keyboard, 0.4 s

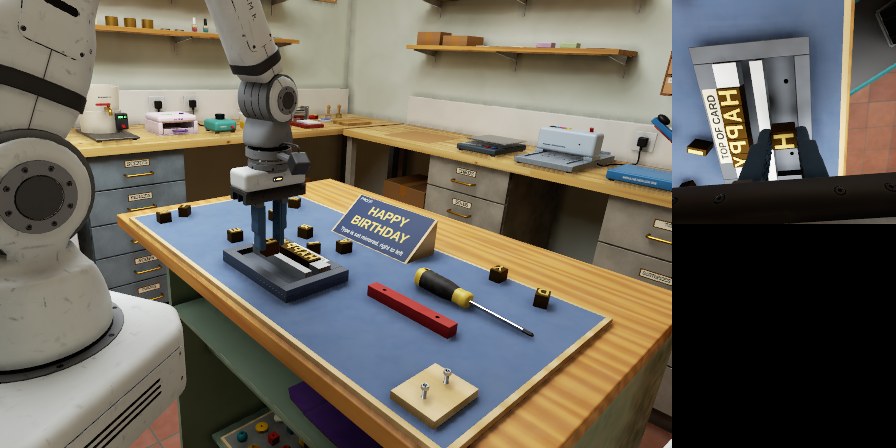R -95 285 713, 0 100 0, -75 1 -66, 25. Base. Camera 360, 2 33 94, 100 -5 0

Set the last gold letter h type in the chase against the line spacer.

> f18 x9
